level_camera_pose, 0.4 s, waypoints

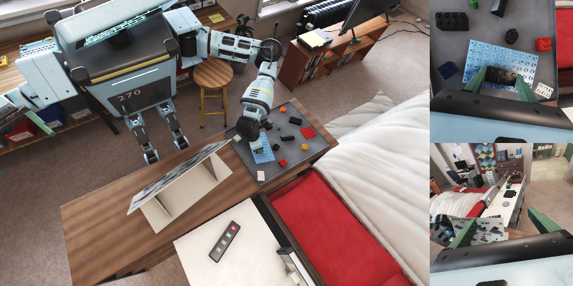R -429 406 207, 75 34 -56, -59 -2 -81, 110. L 213 838 452, 39 92 9, 21 0 -98, 62. Base. Camera 896, 1 87 48, 100 -1 0
R393602302575534444441498419110 L553710363539592509521500402062 B500500500

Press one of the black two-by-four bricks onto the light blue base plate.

L553715363539592509521500402053
